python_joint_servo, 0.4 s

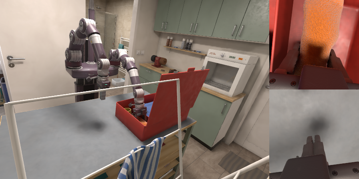R joints -8 29 19 95 -1 33 -79, 479 -132 1038, 6 0 -100, 100 -5 6, 5. L joints -11 77 14 43 -7 27 17, 660 86 867, 33 0 -94, 0 -100 0, 62. Torso joints 816. Base. Camera 1220 -514 1462, -69 61 -38, 61 78 13
right.servo_j([-0.140, 0.504, 0.333, 1.666, -0.017, 0.579, -1.371])
right.gripper.move(0.005)
left.servo_j([-0.192, 1.341, 0.236, 0.753, -0.131, 0.479, 0.299])
left.gripper.move(0.062)
torso.move(0.816)
base.move(0.000, 0.000, 0.000)

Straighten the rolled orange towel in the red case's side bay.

right.gripper.move(0.007)
left.servo_j([-0.194, 1.337, 0.242, 0.756, -0.148, 0.471, 0.316])
left.gripper.move(0.056)
